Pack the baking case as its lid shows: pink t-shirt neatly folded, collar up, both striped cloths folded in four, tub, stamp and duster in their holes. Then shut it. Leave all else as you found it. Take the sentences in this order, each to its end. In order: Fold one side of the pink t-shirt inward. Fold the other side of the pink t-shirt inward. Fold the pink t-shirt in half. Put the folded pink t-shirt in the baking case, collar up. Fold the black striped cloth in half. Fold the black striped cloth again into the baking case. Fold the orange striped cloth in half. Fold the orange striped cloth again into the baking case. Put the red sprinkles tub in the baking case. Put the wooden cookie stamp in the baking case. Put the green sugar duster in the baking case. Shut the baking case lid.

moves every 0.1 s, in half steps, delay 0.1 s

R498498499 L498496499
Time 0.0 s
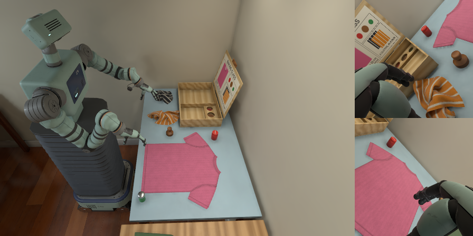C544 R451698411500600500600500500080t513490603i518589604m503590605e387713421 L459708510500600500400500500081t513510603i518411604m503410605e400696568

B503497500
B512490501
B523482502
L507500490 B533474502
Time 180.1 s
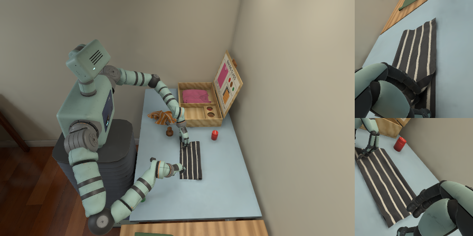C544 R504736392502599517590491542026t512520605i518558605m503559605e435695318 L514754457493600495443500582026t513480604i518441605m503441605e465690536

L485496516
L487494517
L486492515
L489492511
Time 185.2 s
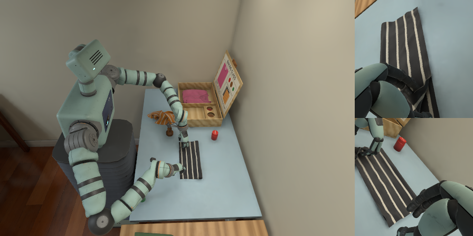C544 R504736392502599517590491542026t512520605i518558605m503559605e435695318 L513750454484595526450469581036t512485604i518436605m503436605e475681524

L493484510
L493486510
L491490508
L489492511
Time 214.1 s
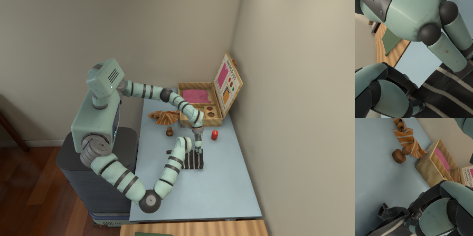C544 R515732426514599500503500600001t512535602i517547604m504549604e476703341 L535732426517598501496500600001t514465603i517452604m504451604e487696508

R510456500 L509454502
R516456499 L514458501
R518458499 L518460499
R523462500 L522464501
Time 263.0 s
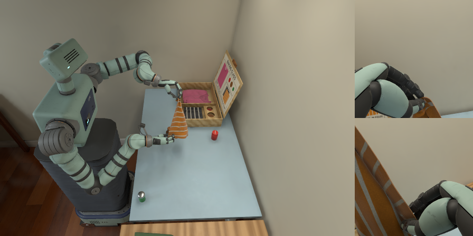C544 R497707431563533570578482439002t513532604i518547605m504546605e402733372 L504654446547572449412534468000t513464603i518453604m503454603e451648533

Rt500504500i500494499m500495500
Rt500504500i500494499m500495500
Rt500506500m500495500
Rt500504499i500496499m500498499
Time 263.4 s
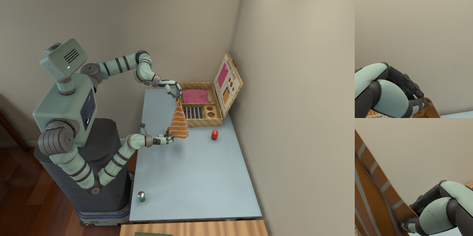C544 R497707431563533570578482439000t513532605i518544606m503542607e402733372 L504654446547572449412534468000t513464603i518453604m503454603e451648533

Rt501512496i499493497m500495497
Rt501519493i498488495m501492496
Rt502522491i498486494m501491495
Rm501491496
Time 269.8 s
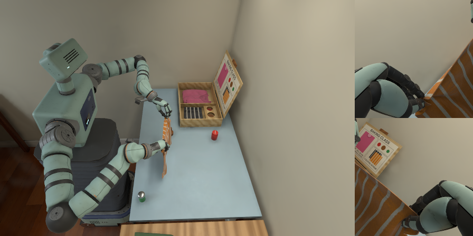C544 R489688395529588538585458532000t513535605i519542605m504539606e412668312 L489689449530587462415543531000t513464603i519453605m503454604e442663547

hold
hold
hold
hold
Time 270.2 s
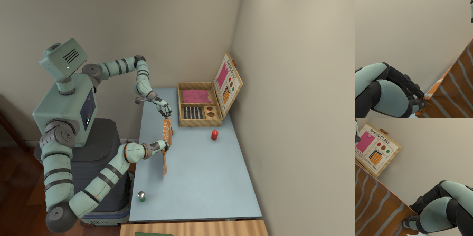C544 R489688395529588538585458532000t513535605i519542605m504539606e412668312 L489689449530587462415543531000t513464603i519453605m503454604e442663547

hold
hold
R492502501 L494502501
R488508503 L487506500
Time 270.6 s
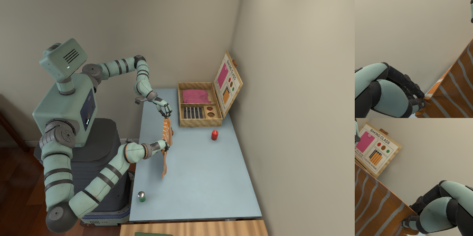C544 R489689395529588538585458532000t513535605i519542605m504539606e412668312 L489689449530587462415543531000t513464603i519453605m503454604e442663547

R488508503 L486508499
R488508503 L487508500
R488512503 L490510500
R490512503 L493512500
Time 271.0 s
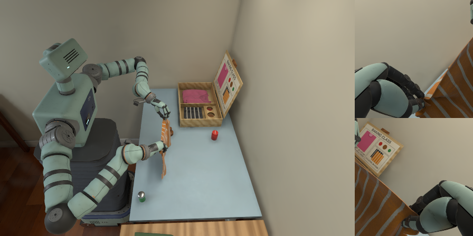C544 R487691395529588538585458532000t513535605i519542605m504539606e411670312 L487691449530587462415543531000t513464603i519453605m503454604e442665547

R493512502 L493512500e500506500
R496514502 L494512501e500506500
R499516502 L499514502e499510502
R502516501 L502518501
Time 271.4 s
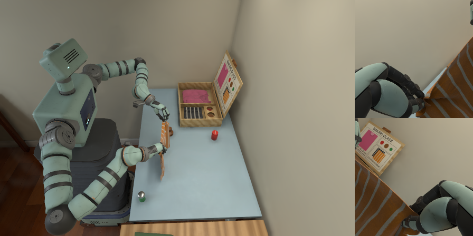C544 R486695396529588538585458532000t513535605i519542605m504539606e410672312 L486695449530587462415543531000t513464603i519453605m503454604e442667547

R504516501 L504518501
R507518500 L506518502
R509516502 L509516502
R512512501 L512514501
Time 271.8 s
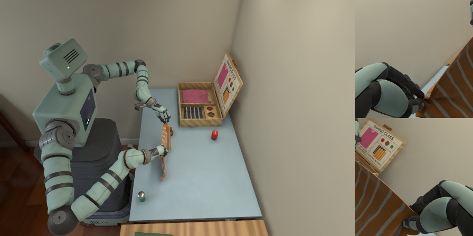C544 R488700396529588538585458532000t513535605i519542605m504539606e410676313 L488699449530587462415543531000t513464603i519453605m503454604e442670546

R516508499 L517510501
R520506500 L522506501
R526506502 L526504502
R530504500 L530504500
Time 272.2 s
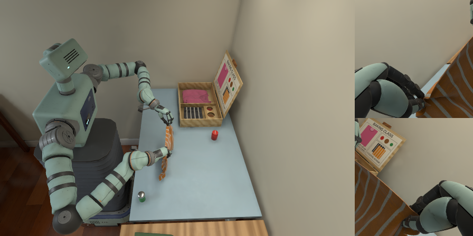C544 R492702396529588538585458532000t513535605i519542605m504539606e412678314 L492702449530587462415542531000t513464603i519453605m503454604e442672546

R532504502 L532504502
R532506502 L532504502
R530508500 L530508500
R527510501 L527512501
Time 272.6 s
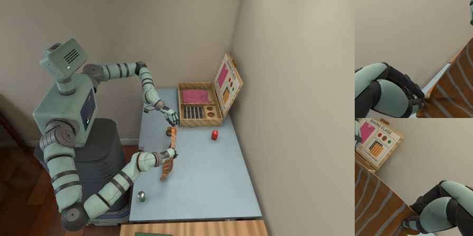C544 R500704396528588538585459532000t513535605i519542605m504539606e417680317 L500704448530587462415542531000t513464603i519453605m503454604e443672544

R527514501 L527516501e507504488
R527518501 L527518501e507504488
R526520499 L526520502e506508489
R524522501 L526524502
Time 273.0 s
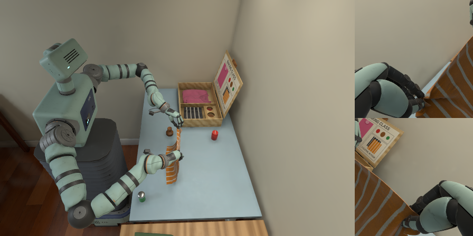C544 R507709396529588538585458532000t513535605i519542605m504539606e421683320 L507708448530587462415542531000t513464603i519453605m503454604e445673541

R524522501 L526524502
R524524501 L524524501
R523522500 L523522500
R522520501 L522520501
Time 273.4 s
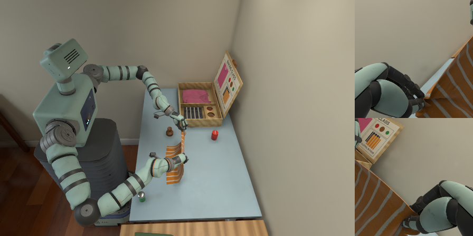C544 R513715396529588538585458532000t513535605i519542605m504539606e424686323 L513715448530587462415542531000t513464603i519453605m503454604e446676539

R522520501 L520518500
R520518500 L520518500
R517516501 L519518502
R517516501 L519516502
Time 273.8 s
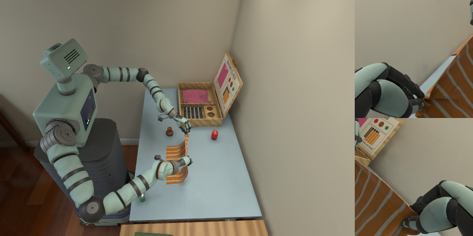C544 R518720396529588538585458532000t513535605i519542605m504539606e427688326 L518720448530587462415542531000t513464603i519453605m503454604e447679535

R517514501 L516516502
R517514501 L514516501
R514514501 L514514501
R512512501 L512512501
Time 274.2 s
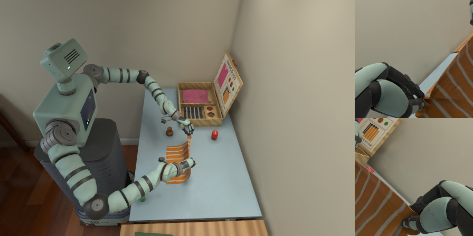C544 R522724396529588538585458532000t513535605i519542605m504539606e430689329 L522724448530587462415542531000t513464603i519453605m503454604e447681533

R506506502 L506506502
hold
R497496500
hold
hold
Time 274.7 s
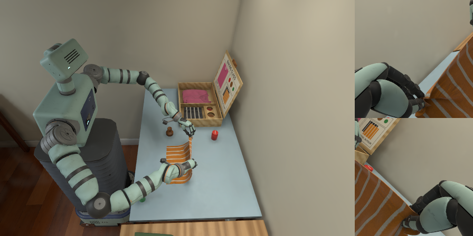C544 R524726396529588538585458532000t513535605i519542605m504539606e431689330 L524725448530587462415543531000t513464603i519453605m503454604e448682531

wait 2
R499502502 L499502502
R502506501 L500506500
R503508502 L500508500
R500510503 L499510502
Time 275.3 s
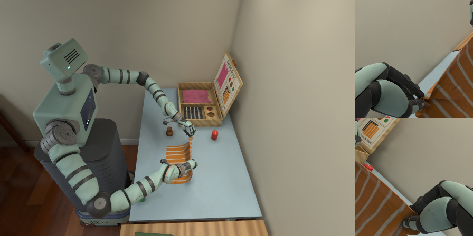C544 R524727396529588538585458532000t513535605i519542605m504539606e431690331 L524727448530587462415543531000t513464603i519453605m503454604e448682531

R498512503 L498512503
R496514502497500500500 L496514502502500501500
R490516503495502504500 L490518500504500505500
R486518502495502506500 L487518500504500505500
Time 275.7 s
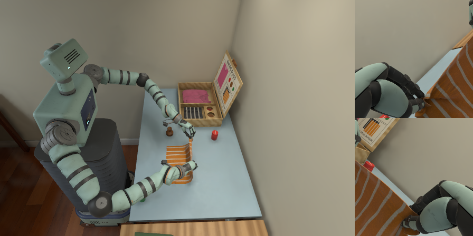C544 R525730396529588538585459532000t513535605i519542605m504539606e431691332 L524730449529588462415542531000t513464603i519453605m503454604e447684530

R483516502495502506500 L484516501506500505500e504492495
R482514501495502506500 L480516500505500506500
R477514500495502506500 L477514500505500506500
R475512503495500506500 L476512502507500508500
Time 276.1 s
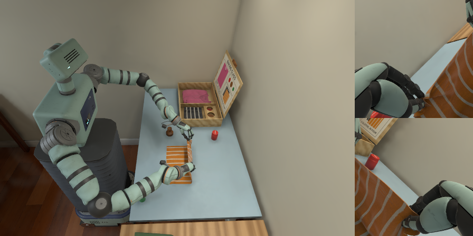C544 R522735396525591534588464532000t513535605i519542605m504539606e430693332 L521735448525590465413537532000t513464603i519453605m503454604e448684529

R472510504494500508500 L473510502507500508500
R470510502494502508500 L472510501507502508500
R470510502494502508500 L469512501507502508500
R470510502494502508500 L470510500507500508500
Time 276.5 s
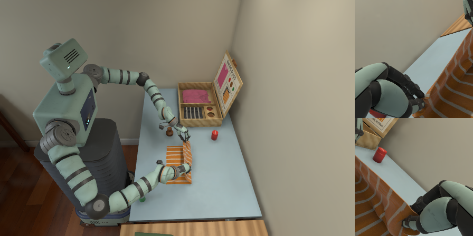C544 R516738396520593530590470532000t513535605i519542605m504539606e428695331 L515738448520593470411530534000t513464603i519453605m503454604e448683530

R472512501494502508500 L472512501506500509500
R473514502494502508500 L473514499506500509500
R473516502494500508500 L474516501507500508500
R474516501494500508500 L474516501507500508500
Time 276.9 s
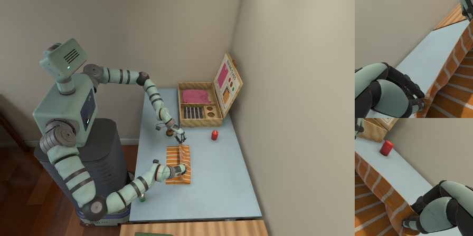C544 R510742396515596525592477532000t513535605i519542605m504539606e425696330 L509742448514596474409523536000t513464603i519453605m503454604e448683531

R476514502494502508500 L476516499505500506500e505496494
R478514503494502508500 L477516500505500506500
R478514503495502506500 L477514500507500508500
R479514501495502506500 L479512501507500508500
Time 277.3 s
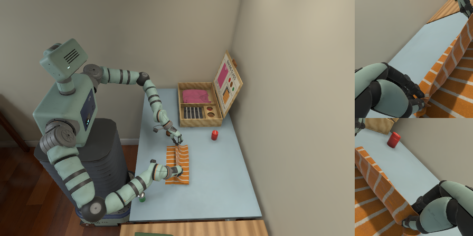C544 R505746396509597520593484532000t513535605i519542605m504539606e424697330 L504746448509597478408516536000t513463603i519453605m503454604e448683530

R482514501495500506500 L482512501504500505500
R482512501496500505500 L482512501502500504500
R483512502498502503500 L482512501504500505500
R483512502498502503500 L484512501
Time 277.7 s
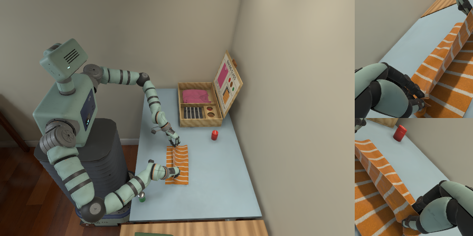C544 R501750396505598517594489532000t513535605i519542605m504539606e423698330 L500750448504598482408511537000t513463603i519453605m503454604e448683529

R486510502498500503500 L487510500503500502500
R489508501498500503500 L487508500503500502500
R492504501 L492504501
hold
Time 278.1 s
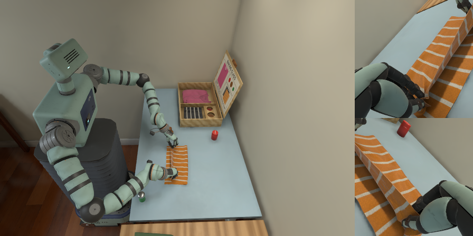C544 R498753396503599515595492531000t513535605i519542605m504539606e422700330 L497753448502599484407508537000t513463603i519453605m503454604e448684529

hold
hold
R497498498496502505500e509492502 L497500498503500502500
R494500495494506508500e512492504 L494502495508500506500
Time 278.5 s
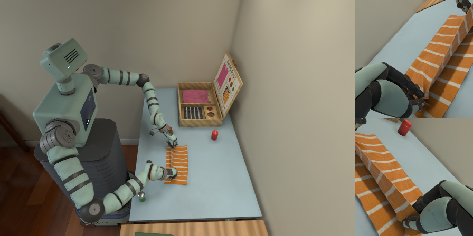C544 R497753396502599515595493531000t513535605i519542605m504539606e422700330 L497753448501599485407507537000t513463603i519453605m503454604e448685529

R495500496494506508500e511496506 L494500495508500506500
R496500499494506505500 L495500496508500506500
R496498499495504504500t501513495i498492497m499497498 Lt501493497i499507497m500501500
Rt500506498i499497499m499501499 L494498501t501502500i499501499m500498501
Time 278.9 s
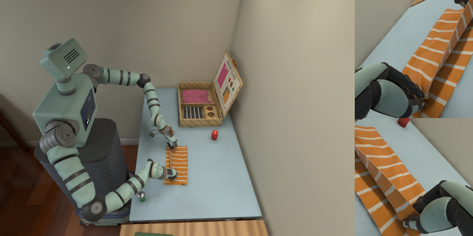C544 R496754395498599510596499527000t513535605i519542606m504539606e424699331 L496754447497599490407500537000t513463603i519453605m503454604e450683525

Rt500495499i499507500m499509499 Lt500509501i499495500m500494501
Rt501500500i500501500m500504500 L496498502t500508502i499496500m500495501
R496498502t501495499i500508500m500509499 L496498502t500512502i499492501m500493501
Rt500497500i500503499m500504500 L495496504t500506501i500496501m500497501
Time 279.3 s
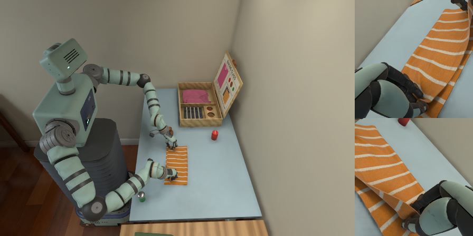C544 R496754395497599510596500526000t513533605i518545606m503545605e424699331 L495754447496599490407500537008t512470604i518450605m503449605e450683525

Rt500492500i500507499m500508500 Lt500505500i500496500m500496500
R497496500t500497500i500501499m500502500 L496498502t500501500i500499500m500499500
Rt500493500i500506500m500506500 L494498501t500501500i500498500m500498500
R496496499 L494498501i500499500
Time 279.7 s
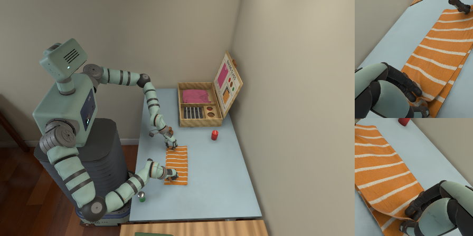C544 R496754395497599510596500526010t513528604i518550605m503551605e424699331 L495754448496599490407500537017t512476605i517446605m503446605e450683526

R493496500 L495498504
R491496498 L492498504
R488496499 L489496504
R486496499 L489496504
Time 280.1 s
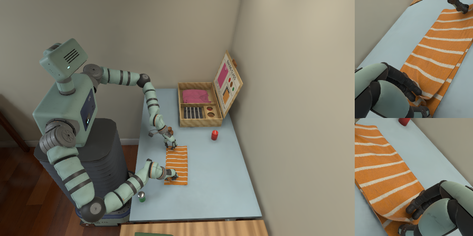C544 R495754394497599510596500526019t513524604i518555605m503555605e423699330 L493754448496599490407500537019t512476605i517445605m503445605e449683526

R482496497 L488496506
R480498497 L487498507
R481498498 L485498506
R482496497 L485496506
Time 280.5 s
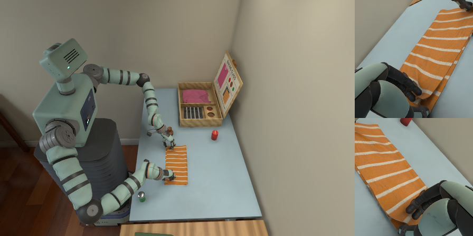C544 R491754394497599510596500526019t513523604i518555605m503555605e421699329 L491754449497599490407500537019t512476605i517445605m503445605e448684528

R481496495 L485496506
R481496495 L482498507
R480496497 L481496508
R480496497 L484494508
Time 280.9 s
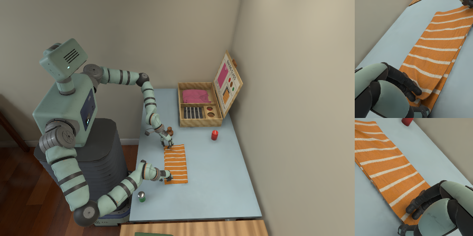C544 R487754392497599510596500526019t513523604i518555605m503555605e418698326 L488754450497599490407500537019t512476605i517445605m503445605e447684530

R482496497 L485496506
R485496496i500501500 L486496505t500501500
R488494499500496500500 L490494503500504500500
R492492501500494500500t500499500i500502500m500501500 L493490502500506500500t500502500i500499500m500499500
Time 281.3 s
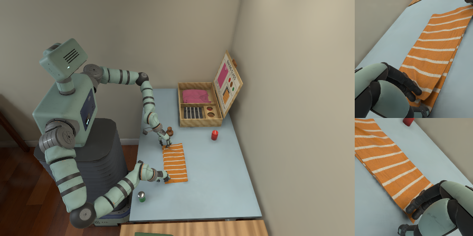C544 R484753391497599510596500527019t513523604i518555605m503555605e415698325 L485754451497599490407500538019t512476605i517445605m503445605e446684532

R496486502500490497500 L496486502498510499500e506482505
R498478503500486497500t500498500m500502500 L497480500500512497500t500502500i500498500m500498500
R498472506500484497500 L497474498500512497500
R497466508501486496500t500498500i500501500m500502500 L497468498500512497500i500498500m500498500
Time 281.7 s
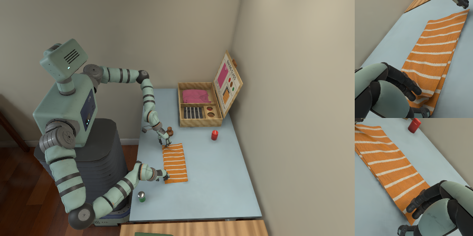C544 R483750392498600509594498535022t513522604i518557605m503557605e416695323 L484750451497600490411502545022t512478605i518444605m503443605e447681534

R496460509502486497500 L497464498500514497500
R497456510501484498500t500498500i500502500m500502500 L497460498500514497500t500502500i500498500m500498500
R498452509500484497500m500501500 L497458498500512497500i500499500
R497454510500486497500 L496458495498512496500
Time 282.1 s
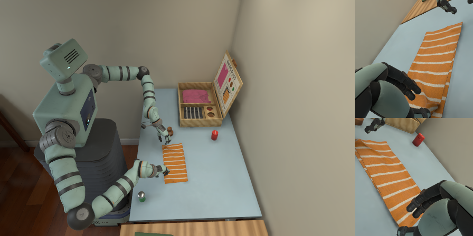C544 R483742394499600510589496546025t512520604i518558605m503559605e417690321 L484743451499600491416504554025t512479605i518442605m503441606e448675535

R498470509 L498472496
hold
hold
hold
R499494502500492500500m500501500 L504492501502506501500i500499500
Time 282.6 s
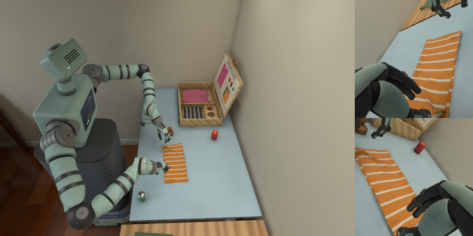C544 R483737395500600510587495550026t512520604i518559605m503559605e419686320 L484738450500599490418505557027t512480605i518441605m503441606e448672536

R499488504500484500500t500499500i500501500 L513488500503512500500t501501500m500499500
R500486507500480500500 L518484496501516498500
R501486508498478499500t500498500i500502500m500502500 L519482495501518498500t500502500i500498500m500498500
R503484510497474500500 L522482494504520498500
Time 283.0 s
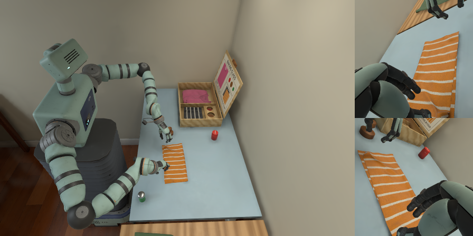C544 R483736395499600510581495558027t512519604i518559605m503560605e420683320 L487737449499600491423505563028t513481605i518440605m503440606e450668535

R503482512499472502500t500497500i500502500m500502500 L522482491504520498500t500502500i500498500m500498500e516460472
R502482517499470502500 L524480488504522498500e516458469
R503484520499468502500t501497500i500502500m500502500 L524480485504524498500t500502500i500498500m500498500e516464467
R503486520499468502500 L525482484504524498500t500502500e514470465
